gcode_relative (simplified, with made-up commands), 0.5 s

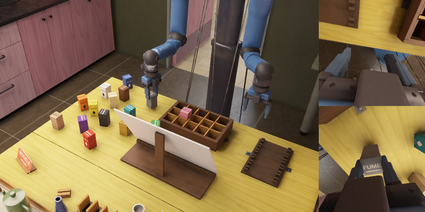R 403 -183 85, 0 0 -100, 96 -28 0, 43. L 301 341 127, 0 0 -100, 0 -100 0, 94. Base. Camera 1581 624 1074, -67 -43 -60, -54 84 0

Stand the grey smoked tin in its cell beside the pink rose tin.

T1 G91 G1 X11.1 Y32.2 Z55.6 A0.2 B-0.4 C-17.8 S33.3
